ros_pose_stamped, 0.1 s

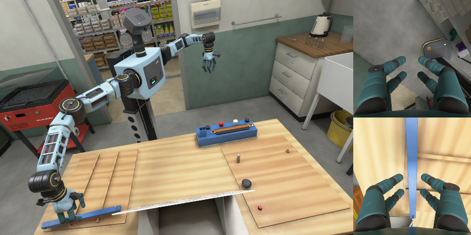R 117 -769 85, 0 0 -100, -54 84 0, 35, tips 19 -25 131, 19 26 131, -19 25 131, -19 -25 131. L 363 339 233, 0 0 -100, -26 -97 0, 24, tips 18 20 131, 19 -20 131, -19 -19 131, -19 20 131. Base. Camera 727 -879 770, -41 69 -60, 90 41 -14
right_pose: {position: {x: 0.1173, y: -0.7689, z: 0.0850}, orientation: {x: -0.284, y: 0.959, z: -0.001, w: 0.002}}
right_gripper: {position: 0.0348}
right_thumb: {thumb_x: 0.0185, thumb_y: -0.0254, thumb_z: 0.1309}
right_index: {index_x: 0.0186, index_y: 0.0256, index_z: 0.1308}
right_middle: {middle_x: -0.0186, middle_y: 0.0255, middle_z: 0.1312}
right_ring: {ring_x: -0.0186, ring_y: -0.0255, ring_z: 0.1311}
left_pose: {position: {x: 0.3633, y: 0.3385, z: 0.2335}, orientation: {x: 0.991, y: -0.131, z: -0.001, w: 0.001}}
left_gripper: {position: 0.0235}
left_thumb: {thumb_x: 0.0182, thumb_y: 0.0196, thumb_z: 0.1306}
left_index: {index_x: 0.0186, index_y: -0.0202, index_z: 0.1308}
left_middle: {middle_x: -0.0186, middle_y: -0.0195, middle_z: 0.1308}
left_ring: {ring_x: -0.0186, ring_y: 0.0196, ring_z: 0.1307}
base: {forward: 0.0000, left: 0.0000, turn_left: 0.000}

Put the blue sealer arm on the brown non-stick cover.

right_pose: {position: {x: 0.1190, y: -0.7668, z: 0.0694}, orientation: {x: -0.288, y: 0.958, z: 0.002, w: -0.002}}
right_gripper: {position: 0.0346}
right_thumb: {thumb_x: 0.0185, thumb_y: -0.0253, thumb_z: 0.1309}
right_index: {index_x: 0.0186, index_y: 0.0254, index_z: 0.1308}
right_ring: {ring_x: -0.0186, ring_y: -0.0261, ring_z: 0.1311}
left_pose: {position: {x: 0.3632, y: 0.3385, z: 0.2335}, orientation: {x: 0.991, y: -0.131, z: -0.002, w: 0.002}}
left_gripper: {position: 0.0234}
left_index: {index_x: 0.0186, index_y: -0.0199, index_z: 0.1307}
left_middle: {middle_x: -0.0186, middle_y: -0.0190, middle_z: 0.1309}
left_ring: {ring_x: -0.0186, ring_y: 0.0189, ring_z: 0.1307}
base: {forward: -0.0001, left: 0.0000, turn_left: 0.000}
